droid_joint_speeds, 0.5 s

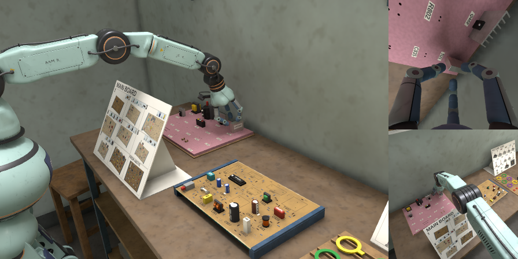R joints 6 74 37 5 44 -10, 773 -77 77, 35 1 -94, 94 2 35, 35, tips 0 -25 147, 22 13 147, -22 12 146. Torso joints 311. Base. Camera 5 -1162 626, 44 80 -40, 85 -52 -9

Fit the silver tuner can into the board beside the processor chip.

[0.00, 0.08, -0.05, 0.00, -0.03, 0.00, 0.92, 0.000, 0.022, 0.000, -0.019, -0.009, -0.002, 0.018, -0.009, 0.000, 0.000, 0.000, 0.000, 0.000]
